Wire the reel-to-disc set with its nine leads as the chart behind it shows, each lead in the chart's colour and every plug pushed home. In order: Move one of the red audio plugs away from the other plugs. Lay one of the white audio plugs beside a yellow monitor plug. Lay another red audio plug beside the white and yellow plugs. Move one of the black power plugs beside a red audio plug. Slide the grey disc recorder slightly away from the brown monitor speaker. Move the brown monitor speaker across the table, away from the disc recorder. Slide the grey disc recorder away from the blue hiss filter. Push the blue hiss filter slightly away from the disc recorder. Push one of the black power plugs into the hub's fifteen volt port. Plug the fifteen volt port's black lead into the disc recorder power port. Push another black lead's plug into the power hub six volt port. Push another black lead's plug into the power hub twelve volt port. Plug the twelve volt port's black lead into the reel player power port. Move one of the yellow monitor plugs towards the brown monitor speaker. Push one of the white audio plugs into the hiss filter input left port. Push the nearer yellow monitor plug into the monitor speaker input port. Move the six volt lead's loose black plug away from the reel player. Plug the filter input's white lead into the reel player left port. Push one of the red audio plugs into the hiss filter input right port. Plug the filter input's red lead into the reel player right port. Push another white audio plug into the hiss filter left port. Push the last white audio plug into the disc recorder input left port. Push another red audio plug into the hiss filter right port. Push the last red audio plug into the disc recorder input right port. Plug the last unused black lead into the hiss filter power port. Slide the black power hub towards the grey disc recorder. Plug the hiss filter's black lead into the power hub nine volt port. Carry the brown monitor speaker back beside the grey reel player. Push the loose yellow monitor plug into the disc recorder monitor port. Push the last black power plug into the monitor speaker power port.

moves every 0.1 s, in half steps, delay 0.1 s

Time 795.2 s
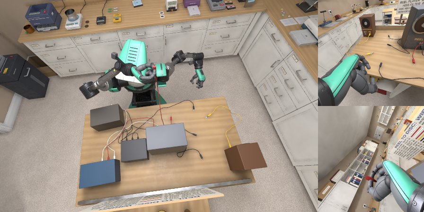C565 R490635354595471512513500401000t517536606i519557608m506545563r490543556l478541551e374698367 L560742403464587468434500575017t517476607i517431608m506457574r490460566l478461560e536757495

R459572501498498510500
R460572502498498510500
R460574502499498512500e439534501
R461574500499496512500e438538503
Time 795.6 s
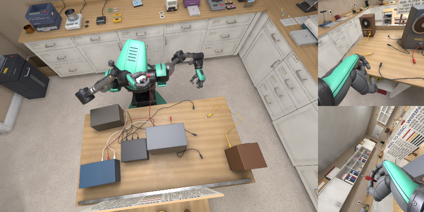C565 R482648354596477513513500401000t517536606i519557608m506545563r490543556l478541551e365705364 L560742403464587468434500575017t517476607i517431608m506457574r490460566l478461560e536757495

R461572500499496512500e441538506
R464568498499498512500e447536508
R472550501e459524511
R481534502498498505500e474516509
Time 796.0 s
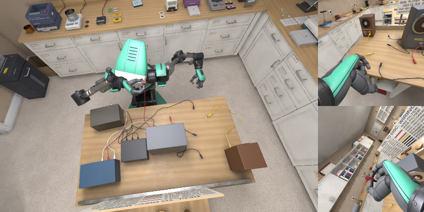C565 R474663354598484515515500401000t517536606i519557608m506545563r490543556l478541551e353713365 L560742403464588468434500575017t517476607i517431608m506457574r490460566l478461560e535757495

R492518501t503522485i505478483e486510504
Rt502518488i504481486m500500499r500501499l500501499e495502502
Rt502514492i503485490m500501498r500501498
Rt501511494i502488492m500501499r500501499
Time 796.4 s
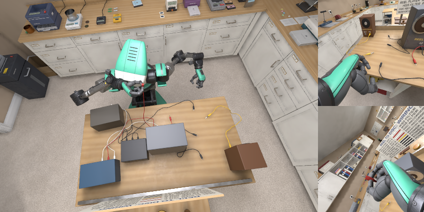C565 R473667354598486516516500401000t517536606i519557608m506545562r490543555l477542550e349715367 L560742403464588468434500575017t517476607i517431608m506457574r490460566l478461560e535757495

Rl501500500
Rm500499501r500500501
Rt503512493i496490494l501500501
hold
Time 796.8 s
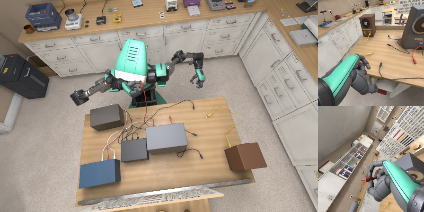C565 R473667354598486516516500401000t515536606i527554607m506545562r490544555l478542550e349715367 L560742403464588468434500575017t517476607i517431608m506457574r490460566l478461560e536757495

hold
Rt505512493
hold
hold
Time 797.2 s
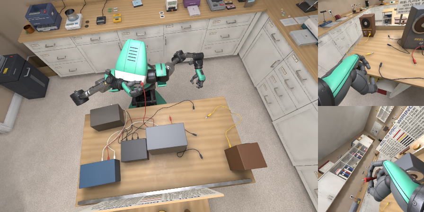C565 R473667354598486516516500401000t515536606i527554607m506545562r490544556l478542551e349715367 L560742403464588468434500575017t517476607i517431608m506457574r490460566l478461560e536757495

Rt506512493i494490494
hold
Rt506513493i495489493
hold
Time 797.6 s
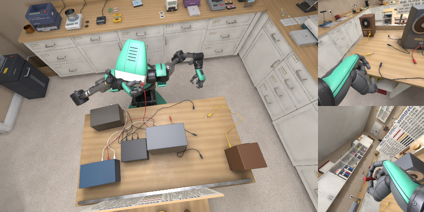C565 R473667354598486516516500401000t517536606i523556608m506545562r490544556l478542551e349715367 L560742403464588468434500575017t517476607i517431608m506457574r490460566l478461560e536757495

hold
Ri501489493
B500498500
B500490500
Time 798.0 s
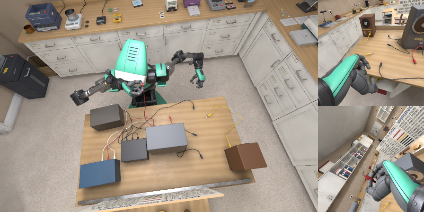C565 R473667354598486516516500401000t520535606i518557608m506545562r490544556l478542551e349715367 L560742403464587468434500575017t517476607i517431608m506457574r490460566l478461560e535757495

B500478500
B501466500
B501455500
B501447500
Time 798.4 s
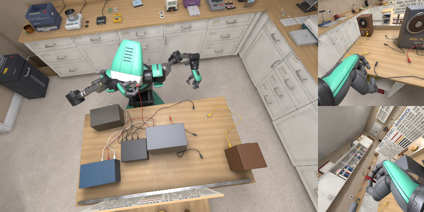C565 R463667353598486516516500401000t520536606i518557608m506545562r490544556l478542551e341715366 L550742402463587468434500575017t517476607i517431608m506457574r490460566l478461560e527757494

B501441500
B501438500
B501437501
B501440501
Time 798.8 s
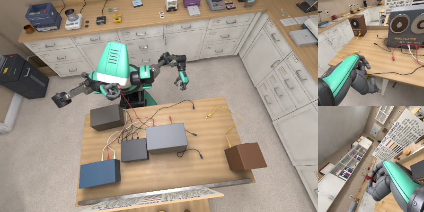C565 R438667350598486516516500401000t520536606i518557608m506545562r490544556l478542551e317715363 L525742399464588468434500575017t517476607i517431608m506457574r490460566l478461560e504757491

B501444500
B500452500
B500461500
B500473500
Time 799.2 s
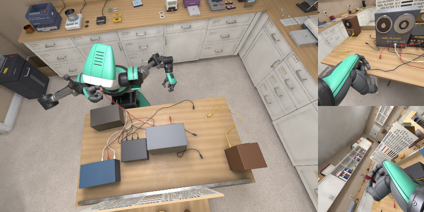C565 R415667347598486516516500401000t520536606i518557608m506545562r490544556l478542551e294715360 L502742396464588468434501575017t517476607i517431608m506457574r490460566l478461560e481757488

B500485500
Rt501512493
hold
hold
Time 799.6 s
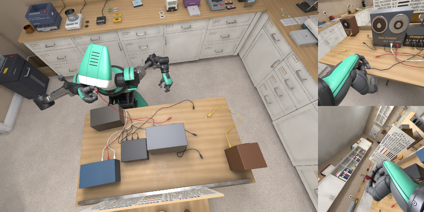C565 R410667347598486516516500401000t520536606i518556608m506545562r490544556l478542551e287715359 L497742396464588468434500575017t517476607i517431608m506457574r490460566l478461560e473757487

hold
hold
hold
hold
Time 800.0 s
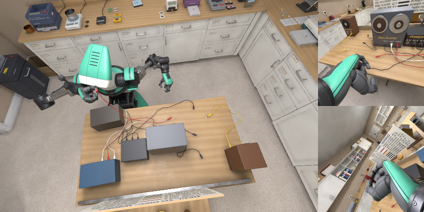C565 R410667347598486516516500401000t520536606i518557608m506545562r490544556l478542551e287715359 L497742396464588468434500575017t517476607i517431608m506457574r490460566l478461560e473757487

hold
hold
hold
hold
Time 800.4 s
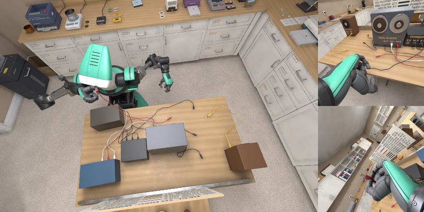C565 R411667347598486516516500401000t520536606i518557608m506545562r490544556l478542551e287715359 L498742396464588468434500575017t517476607i517431608m506457574r490460566l478461560e473757487

hold
hold
hold
hold
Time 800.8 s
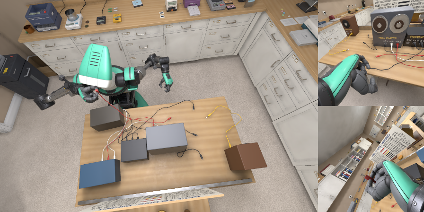C565 R411667347598486516516500401000t520536606i518557608m506545562r490544556l478542551e287715359 L498742396464588468434500575017t517476607i517431608m506457574r490460566l478461560e473757487

hold
hold
Rt500512493
hold
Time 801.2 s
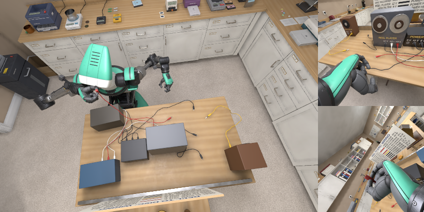C565 R411667347598486516516500401000t520536606i518557608m506545562r490544556l478542551e287715359 L498742396464588468434500575017t517476607i517431608m506457574r490460566l478461560e473757487

R500500500
R499506494500504504500
R503516486500508509500
R503530472501514517500
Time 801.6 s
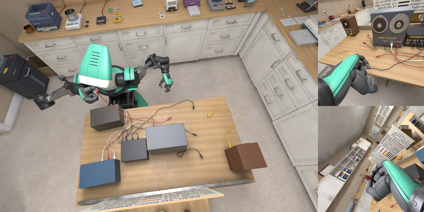C565 R411668346598488514514500401000t519536606i518557608m506545562r490544556l478542551e287715359 L498742396464588468434500575017t517476607i517431608m506457574r490460566l478461560e473757487

R505544461502518523500
R507550456503522527500
R508552453506524528500
R506552454506524528500t500514492i503486491m500500501e517476504
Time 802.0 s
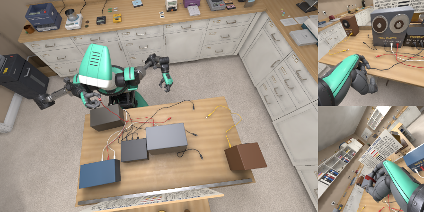C565 R412678337600504501501503400000t519536606i518557608m506545562r490544556l478542551e288713359 L498742396464588468434500575017t517476607i517431608m506457574r490460566l478461560e473757487

R506554454508524527500t500513493i503487492
R506554454508522527500t500515491i503485490
R503554453509524526500t502518489i504483488
R496552456509524525500
